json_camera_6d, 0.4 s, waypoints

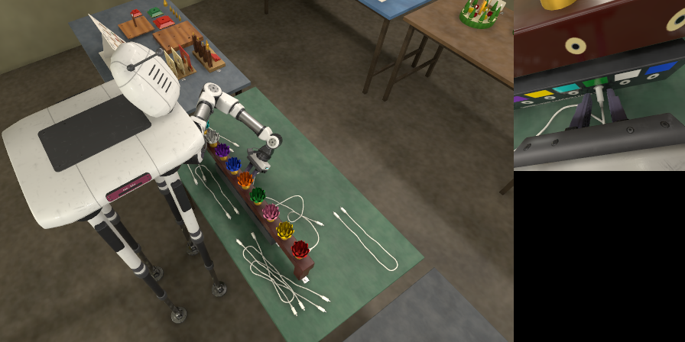R -47 27 1688, -57 74 36, -56 -67 48, 29. Base. Camera 2248, -2 -57 -82
{"arm": {"position": [-0.047, 0.027, 1.688], "rotation": [-0.599, -0.072, -0.798, -0.563, -0.672, 0.482], "gripper": 0.029}, "base": [0.000, 0.000, 0.000]}

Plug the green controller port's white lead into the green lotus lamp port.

{"arm": {"position": [0.016, -0.010, 1.632], "rotation": [-0.577, 0.155, -0.802, -0.719, -0.562, 0.409], "gripper": 0.029}, "base": [0.000, 0.000, 0.000]}
